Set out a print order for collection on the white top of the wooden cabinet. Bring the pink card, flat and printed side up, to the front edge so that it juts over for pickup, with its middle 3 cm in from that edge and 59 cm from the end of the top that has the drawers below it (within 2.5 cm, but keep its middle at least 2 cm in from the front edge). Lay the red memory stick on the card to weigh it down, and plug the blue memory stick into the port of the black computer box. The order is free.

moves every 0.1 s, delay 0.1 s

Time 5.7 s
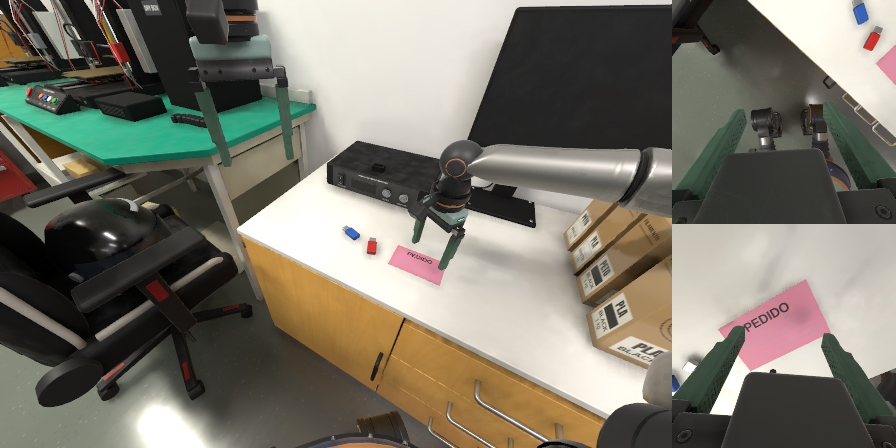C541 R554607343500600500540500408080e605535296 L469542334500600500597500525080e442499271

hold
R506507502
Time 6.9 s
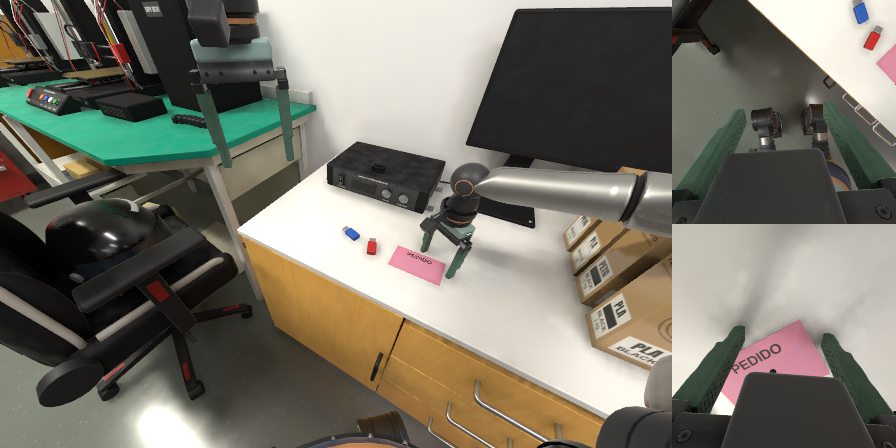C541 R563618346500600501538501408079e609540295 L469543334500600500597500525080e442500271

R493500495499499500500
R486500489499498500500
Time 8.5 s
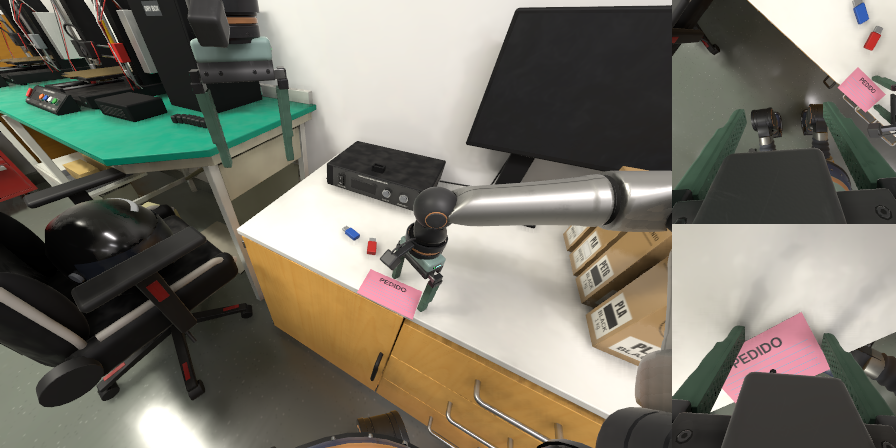C541 R540617325500600500541500409080e603538300 L469543334500600500597500525080e441500271

R498488505500498500500
R494484513500492500500e492490504
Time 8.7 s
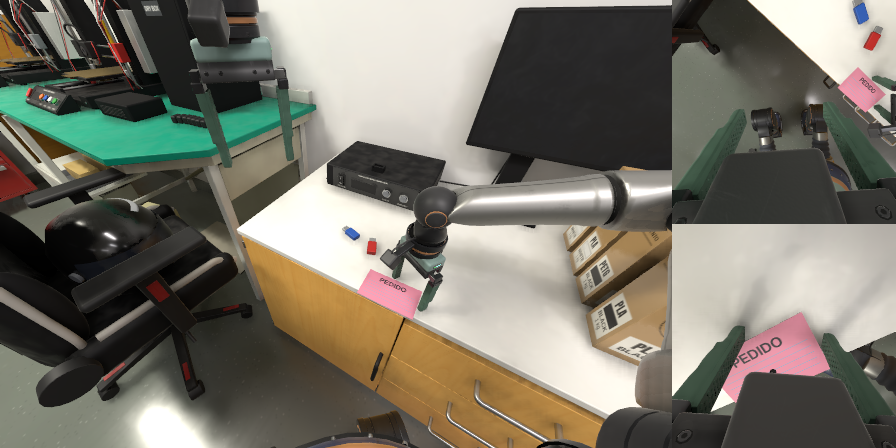C541 R540616325500600500541500409080e603538299 L469543334500600500597500525080e441500271

R489484521500485500500
R485488529499477500500
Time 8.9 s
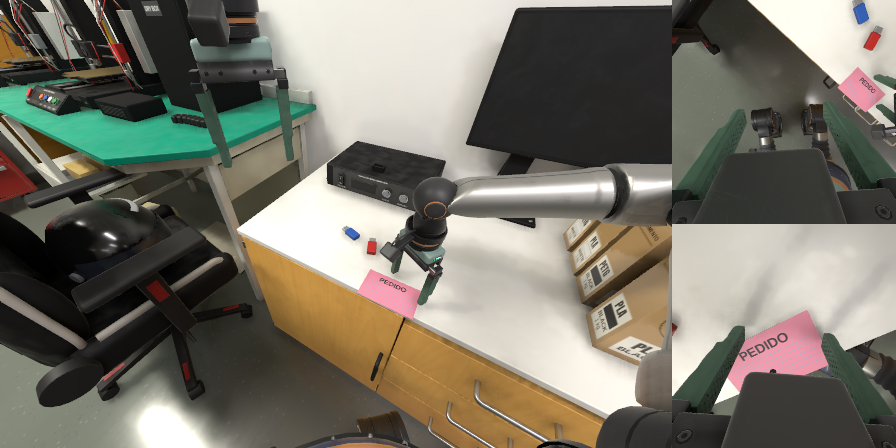C541 R539613328500600500545500411080e601536300 L469543334500600500597500525080e441500271

R482495534499470499500
R480498537499467500500
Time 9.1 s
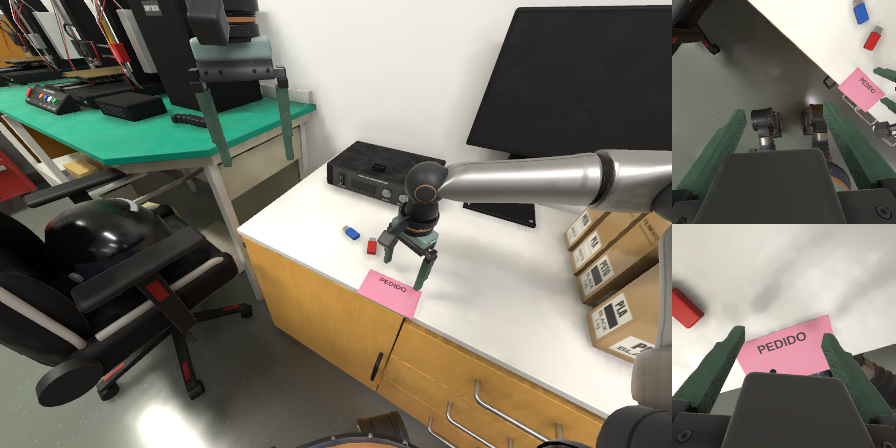C541 R535610336500600500564500423080e594534305 L469542334500600500597500525080e442500271

R480498539500466500500
R481499537500468500500e470502516
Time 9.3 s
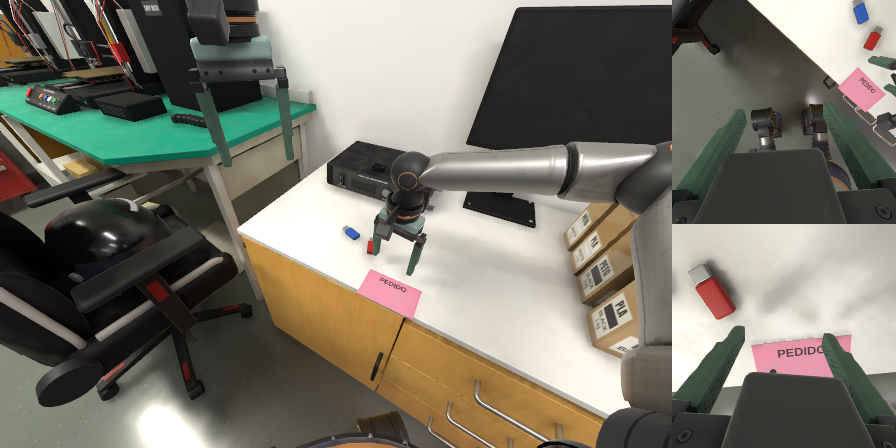C541 R532609342500600499577500436080e591535307 L469542334500600500597500525080e442500271

R482499534500471500500e470502514
R486499526500478500500e477503510
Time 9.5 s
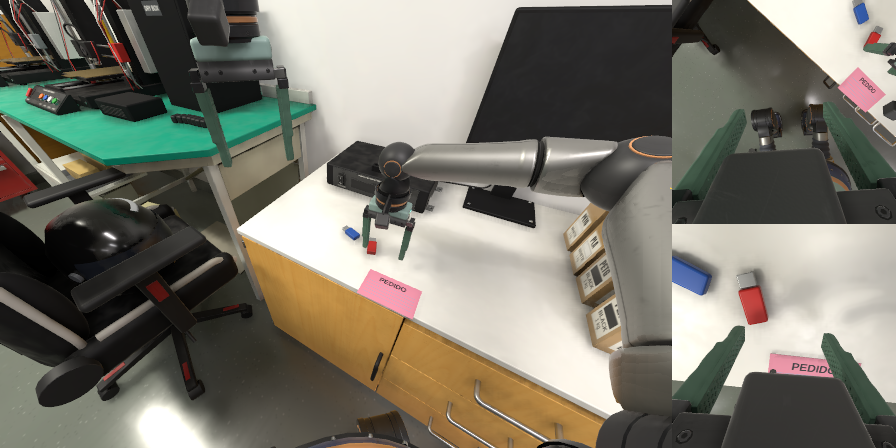C541 R528609350500600499590500457080e584535311 L469543334500600500597500525080e442499271

R491499517501485500500e485503506
R496499509501492500500e494501502
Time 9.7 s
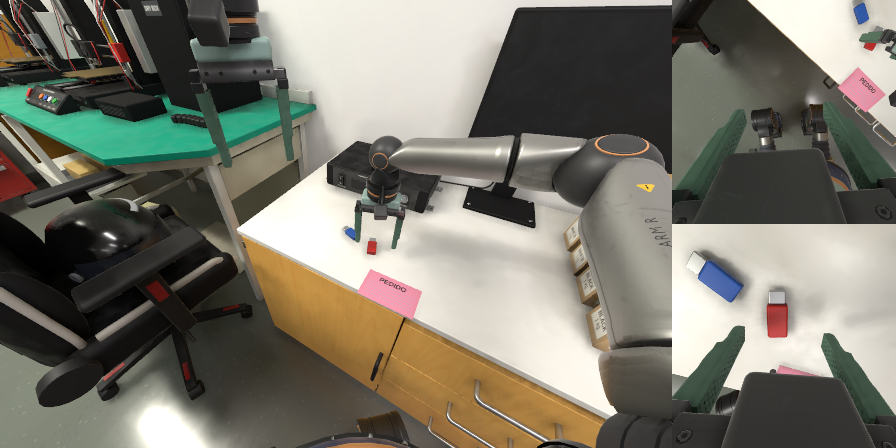C541 R525609356500600499596500473080e579536314 L469543334500600500597500525080e442499271

R499500503
hold
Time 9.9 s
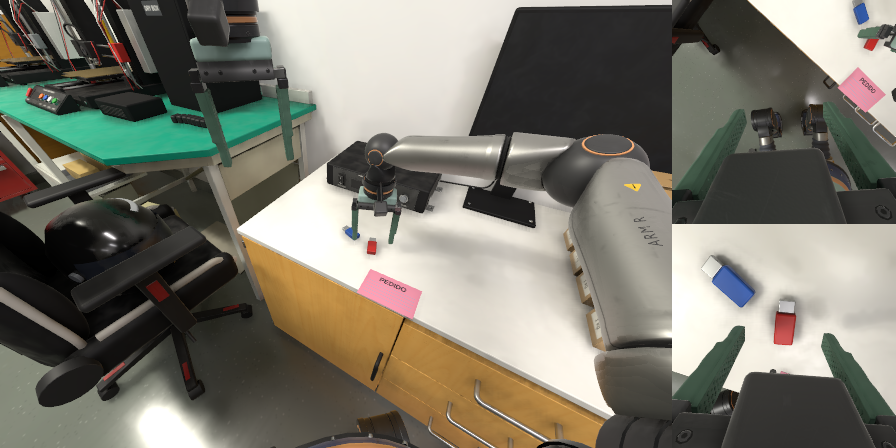C541 R523609358500600500598500480080e577536314 L469543334500600500597500525080e442499271

hold
hold
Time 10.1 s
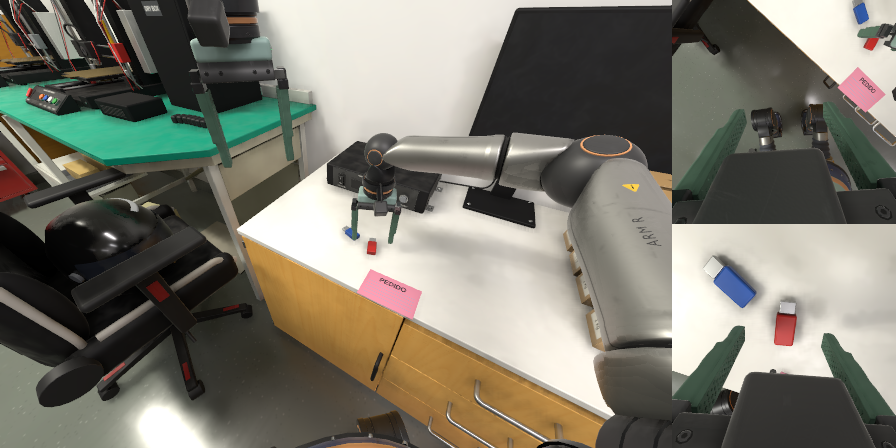C541 R523609358500600500598500480080e577537314 L469543334500600500597500525080e441500271

hold
R501505501500500500466
R501509502500501500500
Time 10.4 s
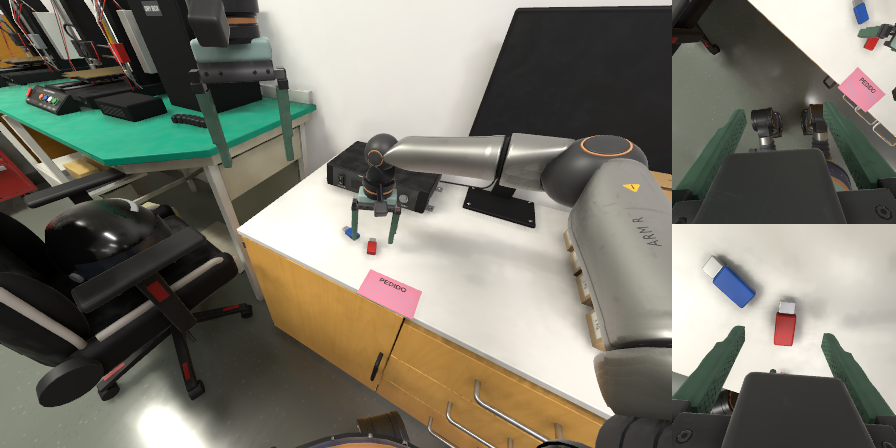C541 R523609358500600500598500480080e577537314 L469543334500600500597500525080e441500271

R501513502
R500514501
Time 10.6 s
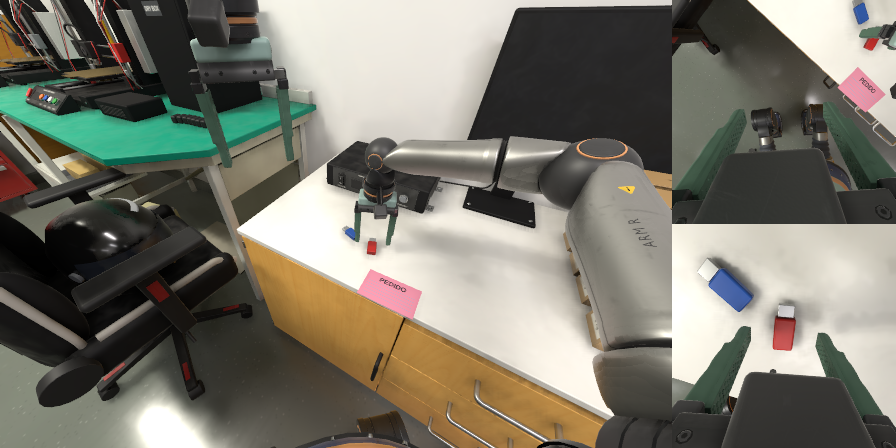C541 R524612359500600500598500479059e577538315 L469543334500600500597500525080e441499271

R500513500
R500509500
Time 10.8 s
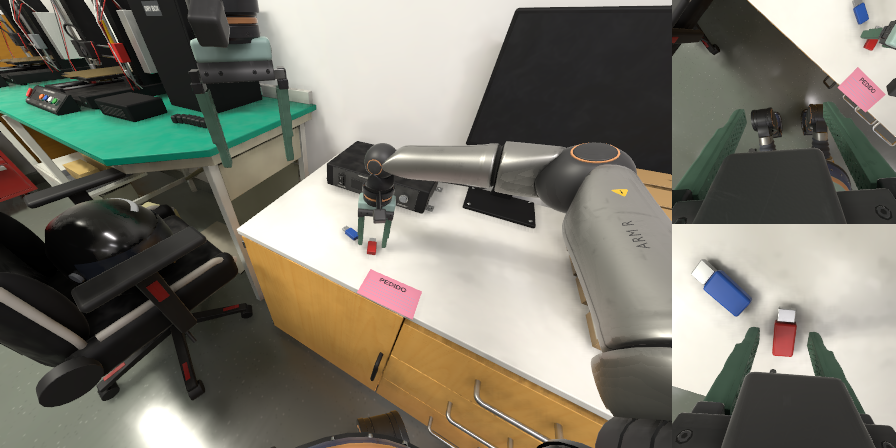C541 R524615359500600500598500479046e577539315 L469543334500600500597500525080e441500271

R500504501
R500502500
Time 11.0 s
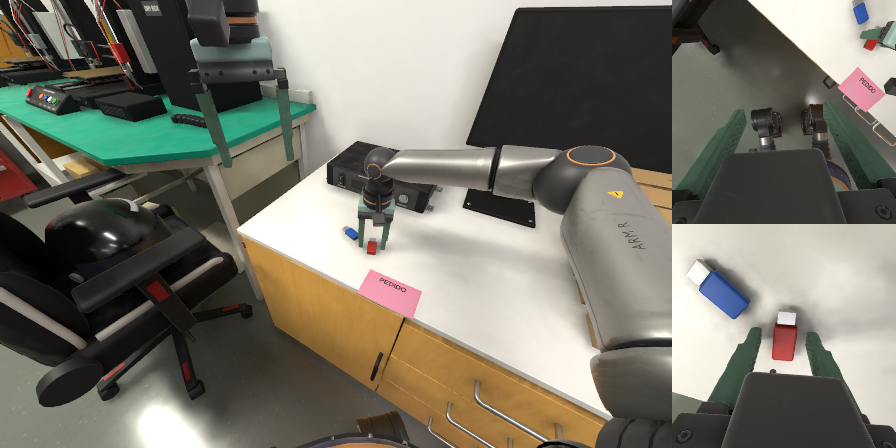C541 R524616359500600500598500479046e576540315 L469543334500600500597500525080e441500271

hold
R500500500
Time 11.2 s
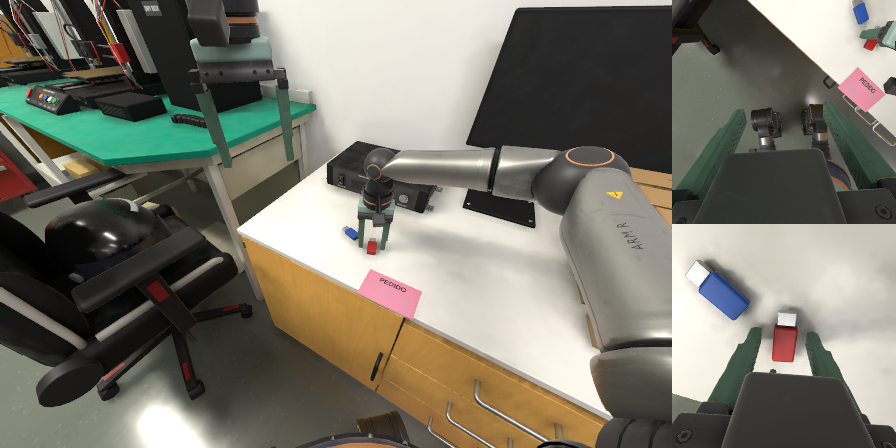C541 R524617359500600500598500479046e576540315 L469543334500600500597500525080e441500271

R500500500500500500460
R500500500500500500460
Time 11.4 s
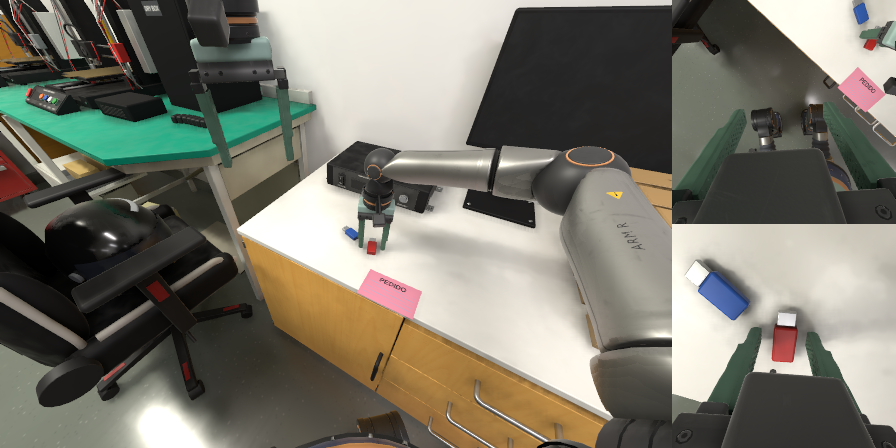C541 R524617359500600500598500479044e576540315 L469543334500600500597500525080e441500271

R500500500500500500460
hold
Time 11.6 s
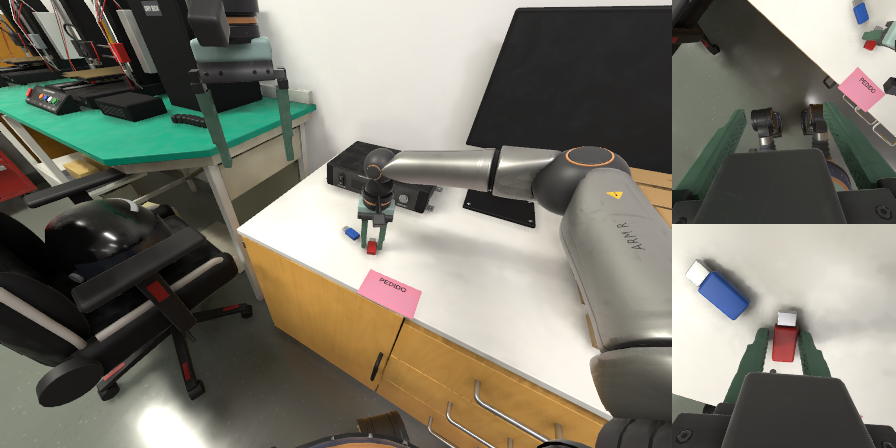C541 R524617359500600500598500479026e576540315 L469543334500600500597500525080e441500271

hold
hold
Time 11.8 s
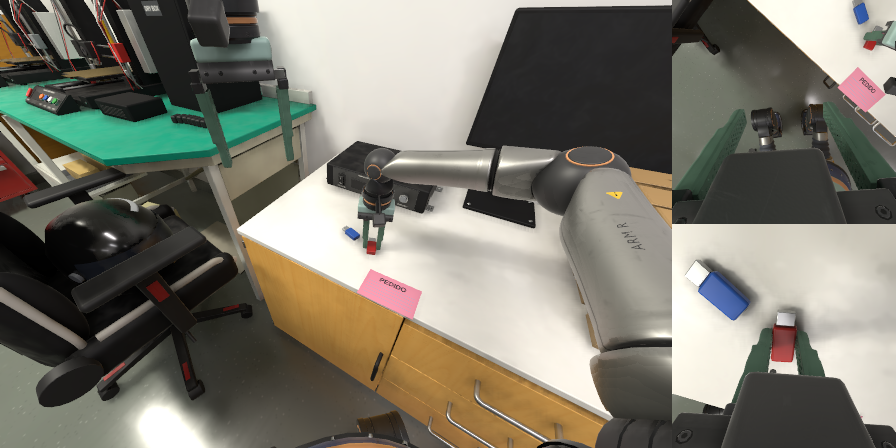C541 R524617359500600500598500479023e576540315 L469543334500600500597500525080e441500271

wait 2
R500493498
R501487495500499500500
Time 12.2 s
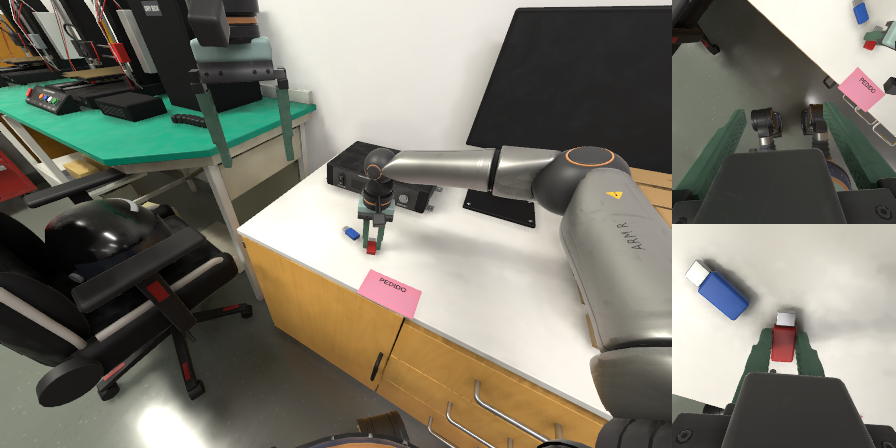C541 R524616359500600500598500479023e576540315 L469543334500600500597500525080e441499271

R503483487500493500500
R505485478500486500500e516489492
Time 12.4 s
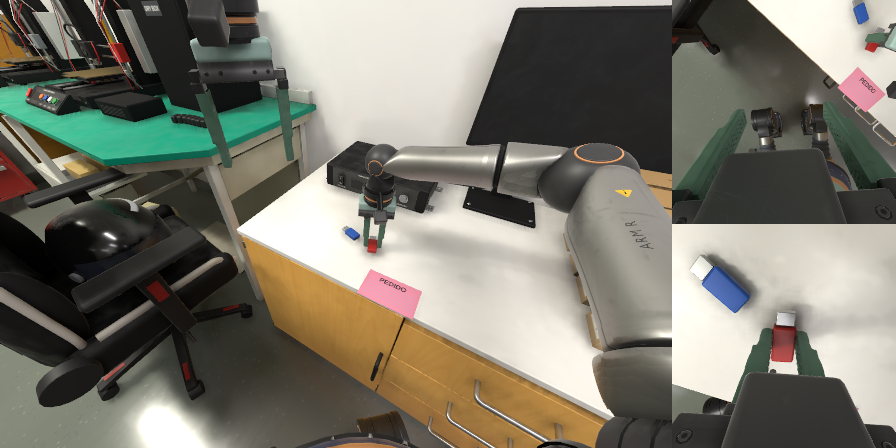C541 R524613358500600500598500481023e577539315 L469543334500600500597500525080e442500271

R508491470499479500500e521492490
R509496463499474500500e524494488
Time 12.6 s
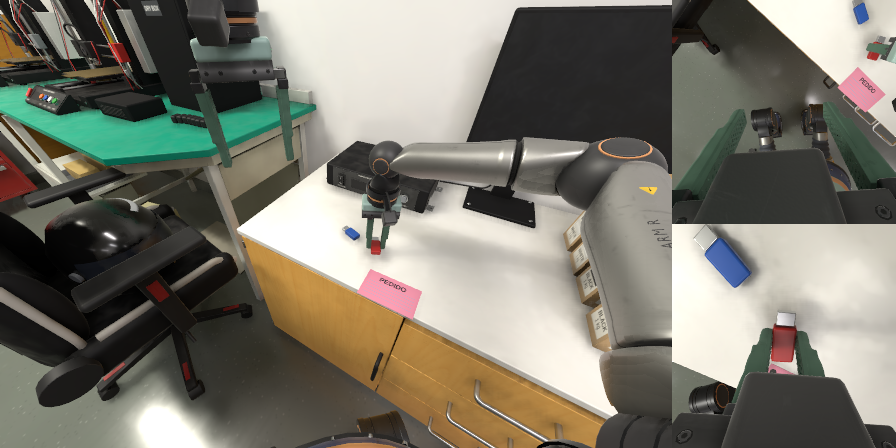C541 R525610352500600501600500493023e581537313 L469543334500600500597500525080e441499271

R509499460499472500500
R509501460499471500500
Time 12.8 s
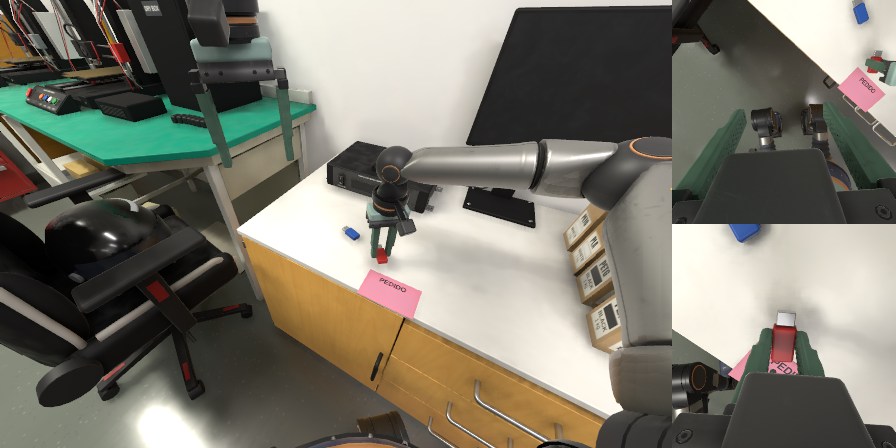C541 R527609343500600501599500514023e586536310 L469543334500600500597500525080e441499271

R508503462499472499500
R508505465499475499500
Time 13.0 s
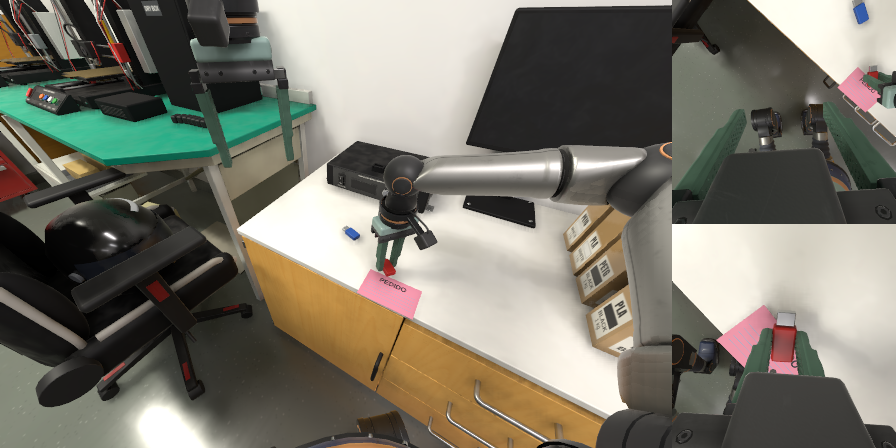C541 R529610333500600501592500540023e593536306 L469543334500600500597500525080e441500271

R506511474499483500500
R503515485499491500500
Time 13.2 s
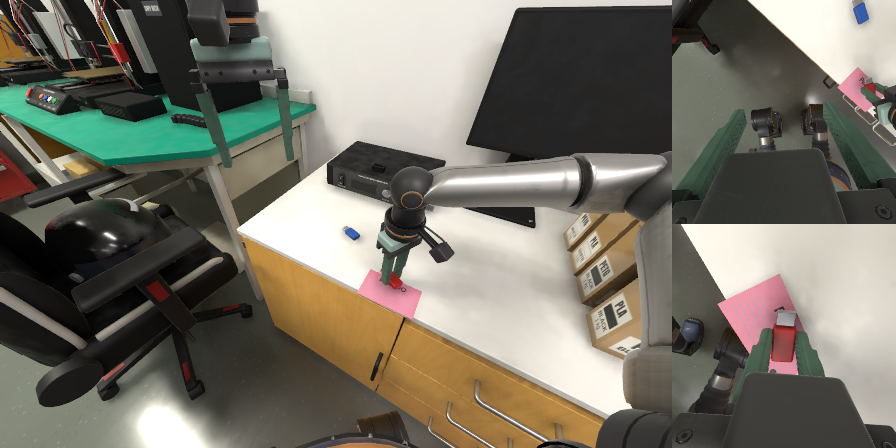C541 R531612327500600501585500552023e596537305 L469543334500600500597500525080e441500271

R501513492499496500500
R500507498
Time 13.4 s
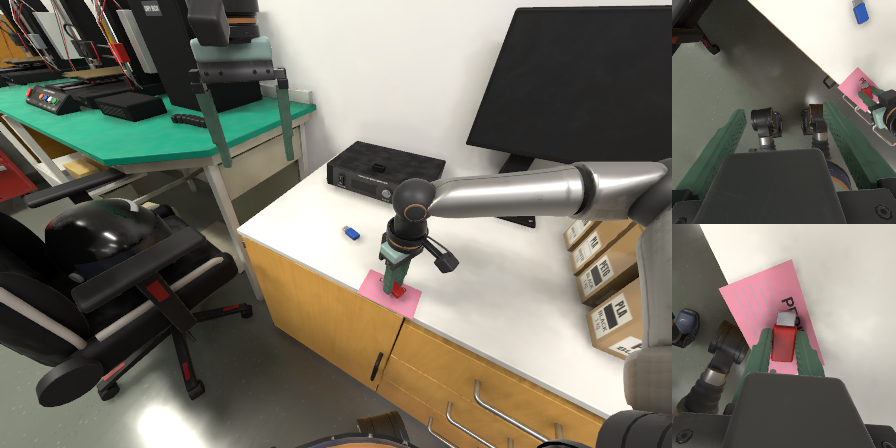C541 R531614325500600500583500555023e596538305 L469543334500600500597500525080e441500271

R500503500
hold
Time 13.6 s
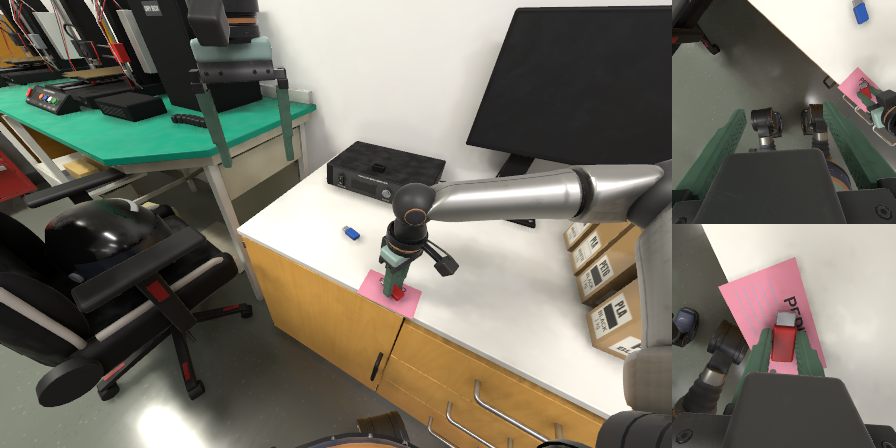C541 R531616325500600500583500555023e596539305 L469543334500600500597500525080e441500271

hold
R500500500500500500523
hold
